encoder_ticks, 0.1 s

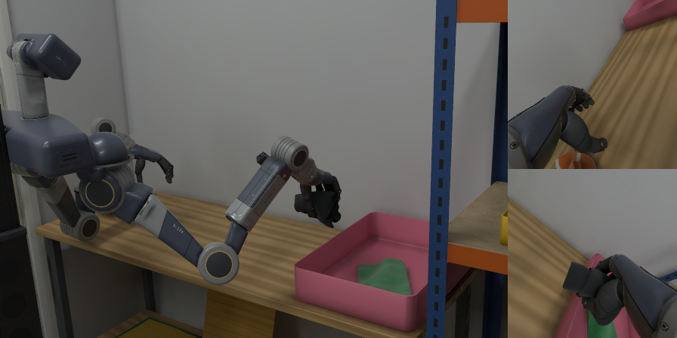R joints 49 56 -23 84 46 -91 -20, 571 -397 980, 17 2 -99, 96 20 17, 31, tips 15 24 124, 21 70 125, 4 71 125, -13 66 122, -28 67 109. L joints 19 36 -10 120 31 -111 -11, 466 186 963, 12 -6 -99, -90 41 -14, 70, tips 15 -4 124, 21 -89 125, 4 -89 125, -13 -90 122, -28 -91 108. Torso joints 509. Base. Camera -558 -1392 1522, 65 71 -28, 73 -69 -5
2606,2681,1781,3007,2575,1017,1824,31,15,24,124,21,70,125,4,71,125,-13,66,122,-28,67,109,2264,2455,1939,3408,2402,785,1923,70,15,-4,124,21,-89,125,4,-89,125,-13,-90,122,-28,-91,108,509,0,0,2048

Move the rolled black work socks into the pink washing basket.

2617,2680,1789,2986,2511,1064,1861,31,15,25,124,21,70,125,4,72,125,-13,66,122,-28,67,109,2264,2455,1939,3408,2402,785,1924,70,15,-4,124,21,-90,125,4,-90,125,-12,-90,122,-28,-91,108,509,0,0,2048
